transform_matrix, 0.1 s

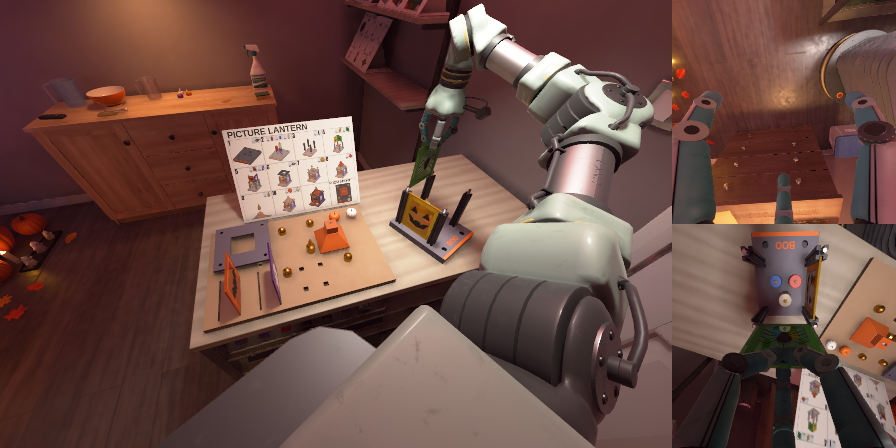R 383 -646 281, 3 -2 -100, 51 86 0, 1, tips 0 -8 145, 6 2 145, -10 5 146. L 308 501 237, 0 0 -100, 0 -100 0, 142, tips 0 82 147, 71 -41 147, -71 -41 147. Base. Head -40 46. Camera 85 -53 604, 53 -45 -72, -65 -76 0
right matrix: -0.862 0.506 0.031 0.383 0.506 0.862 -0.020 -0.646 -0.037 -0.001 -0.999 0.281; gripper: 0.001; thumb: 0.000 -0.008 0.145; index: 0.006 0.002 0.145; middle: -0.010 0.005 0.146
left matrix: 1.000 0.000 -0.002 0.308 0.000 -1.000 0.000 0.501 -0.002 0.000 -1.000 0.237; gripper: 0.142; thumb: 0.000 0.082 0.147; index: 0.071 -0.041 0.147; middle: -0.071 -0.041 0.147
base: 0.000 0.000 0.000
head: -0.701 0.800

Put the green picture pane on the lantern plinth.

right matrix: -0.861 0.507 0.032 0.382 0.506 0.862 -0.020 -0.646 -0.037 -0.001 -0.999 0.274; gripper: 0.000; thumb: 0.000 0.000 0.141; index: -0.006 -0.004 0.138; middle: 0.003 -0.003 0.138
left matrix: 1.000 0.000 -0.002 0.308 0.000 -1.000 0.000 0.502 -0.002 0.000 -1.000 0.237
